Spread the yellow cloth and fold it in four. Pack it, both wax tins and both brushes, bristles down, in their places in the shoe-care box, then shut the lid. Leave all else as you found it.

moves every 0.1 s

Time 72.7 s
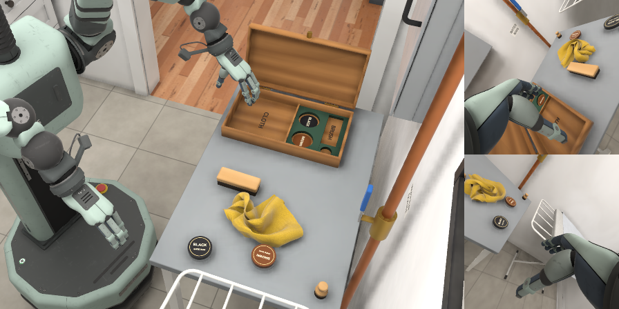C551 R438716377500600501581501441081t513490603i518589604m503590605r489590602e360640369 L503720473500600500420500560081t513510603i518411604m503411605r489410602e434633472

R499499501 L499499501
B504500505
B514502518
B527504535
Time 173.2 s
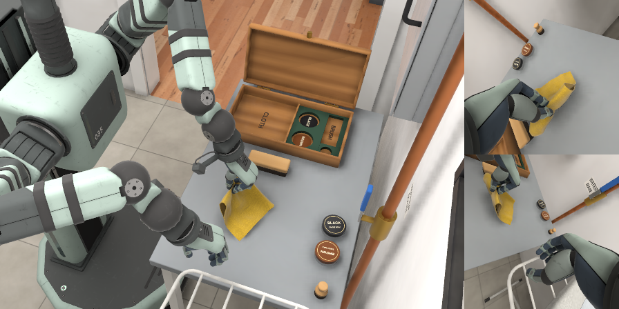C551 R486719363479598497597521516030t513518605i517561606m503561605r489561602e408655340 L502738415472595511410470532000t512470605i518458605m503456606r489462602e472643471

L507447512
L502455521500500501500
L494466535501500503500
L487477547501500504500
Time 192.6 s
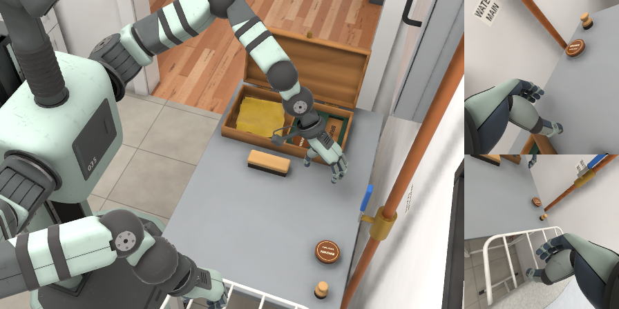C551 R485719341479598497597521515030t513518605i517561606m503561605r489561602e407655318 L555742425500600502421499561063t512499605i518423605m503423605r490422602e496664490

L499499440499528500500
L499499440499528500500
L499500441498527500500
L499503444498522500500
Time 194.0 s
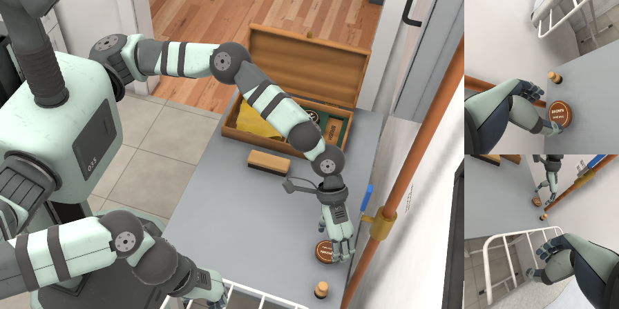C551 R485719341479598497597521515030t513518605i517561606m503561605r489561602e407655318 L555745382500600500468500595063t512499605i518423605m503423605r490422602e499678454

hold
hold
L500499502
L500499503
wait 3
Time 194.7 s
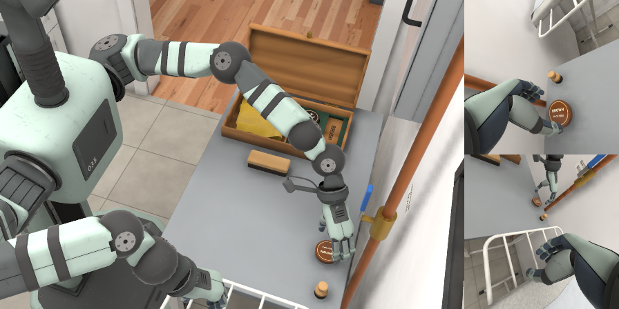C551 R485719341479598497597521515030t513518605i517561606m503561605r489561602e407655318 L555745382500600500468500595063t512499605i518423605m503423605r490422602e499678454

L499505502t500503500i500497500m500497500r500498500
L499512502
L500520502
L501523502
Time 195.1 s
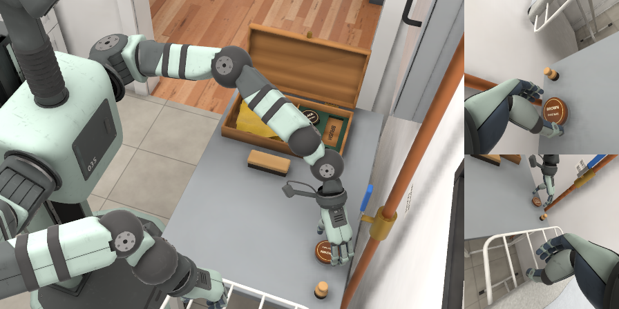C551 R485719341479598497597521515030t513518605i517561606m503561605r489561602e407655318 L555751382500600500468500595069t512502605i518420605m503420605r490420602e500681454

L500521501
L500515501
L499508502
hold
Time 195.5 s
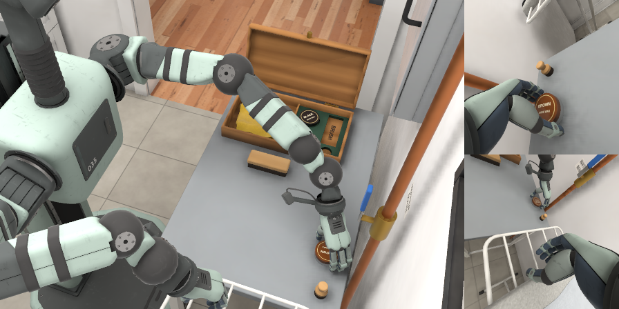C551 R485719341479598497597521515030t513518605i517561606m503561605r489561602e407655318 L556757382500600500468500595069t512502605i518420605m503420605r490420602e500685453

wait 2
Lt500497500i500504500m500503500r500504500
Lt500495500i500505500m500505500r500506500
L499499501i500505500r500506500
Lt500496500i500505500m500505500r500506500
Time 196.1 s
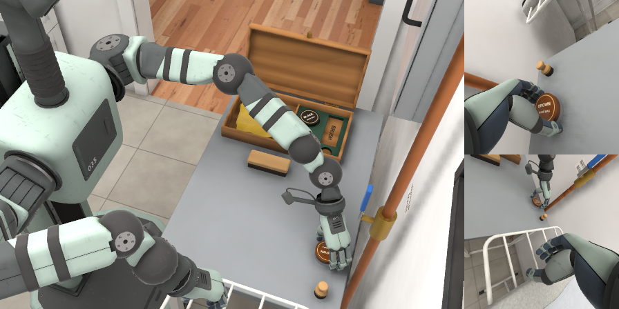C551 R485719341479598497597521515030t513518605i517561606m503561605r489561602e407655318 L556757382500600500468500595061t513498605i518425605m503424605r490425602e500685453

Lt500496500i500505500m500505500r500506500
Lt500496500i500505500m500505500r500505500
Lt500496500i500505500m500505500r500505500
Lt500501500i500501500m500505500r500505500
